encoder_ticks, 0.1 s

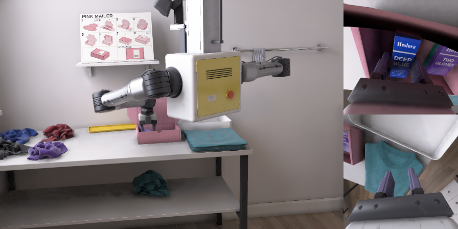R joints 87 96 -90 140 85 -77 46, 316 -389 194, 17 10 -98, -3 -99 -11, 34. L joints 74 11 -94 90 74 -83 49, 480 -35 48, 0 0 -100, -53 -85 0, 51. Torso joints 321. Base. Camera -1221 1207 591, 75 -63 -21, -64 -76 -3
3033,3140,1024,3640,3017,1177,2575,34,2885,2177,975,3074,2885,1107,2601,51,321,0,0,2048

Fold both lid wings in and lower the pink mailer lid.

3007,3139,1020,3638,2996,1197,2578,34,2884,2176,974,3073,2884,1108,2600,51,332,0,0,2048
